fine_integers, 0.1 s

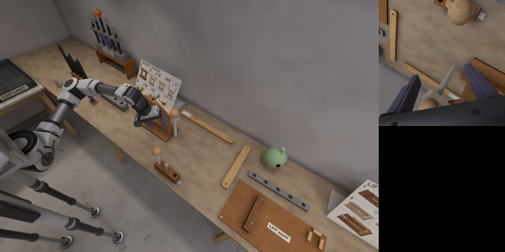R 702 -265 339, 25 -33 -91, -52 74 -42, 73. Base. Camera 338 -689 1050, 51 33 -79, 59 -81 5
70181,-26466,33902,-8889,28054,-6062,7324,0,0,0

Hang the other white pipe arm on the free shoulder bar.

64690,-27266,31107,-6870,28959,-6150,7325,-1,2,0
